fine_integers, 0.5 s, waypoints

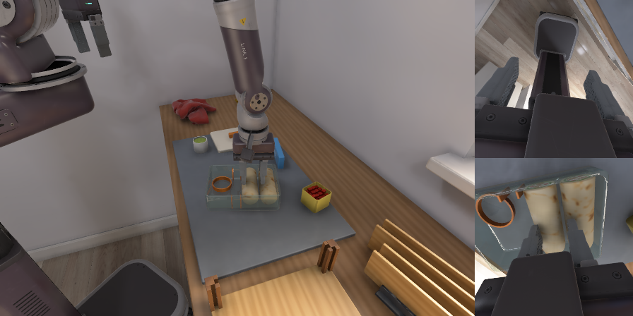R 334 -422 70, 0 0 -100, 56 -83 0, 38. L 281 54 347, 0 0 -100, 0 -100 0, 94. Base. Camera -95 -681 494, 66 47 -58, 56 -82 -3
33364,-42157,7036,30028,9184,14,3766,28124,5448,34717,-31404,1,25,9400,0,0,0

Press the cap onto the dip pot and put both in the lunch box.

33372,-42216,7670,30022,9179,44,3763,28158,5402,34716,-31410,1,40,9400,14,3,1
